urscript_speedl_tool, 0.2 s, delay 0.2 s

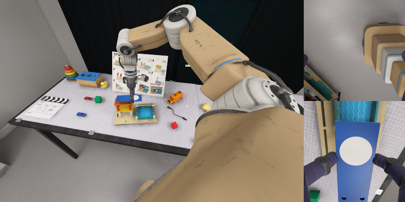R -107 457 486, -4 100 -1, 8 -1 -100, 45, tips 0 -30 145, 0 32 146. L -522 240 -107, 0 100 0, 64 0 77, 126, tips 0 75 146, 0 -74 147. Base. Head -50 45. Camera 1375, 0 71 71, 100 0 0

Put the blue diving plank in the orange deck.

speedl(in_tool([0.000, -0.004, 0.018, 0.00, 0.00, 0.00]), a=5) # right
rq_move(194) # right
set_thumb([0.000, 0.000, 0.000]) # right
set_index([0.000, 0.000, 0.000]) # right
speedl(in_tool([0.000, 0.000, 0.000, 0.00, 0.00, 0.00]), a=5) # left
rq_move(0) # left
set_thumb([0.000, 0.000, 0.000]) # left
set_index([0.000, 0.000, 0.000]) # left
set_base([0.000, 0.000, 0.00])
set_head([0.00, 0.00])
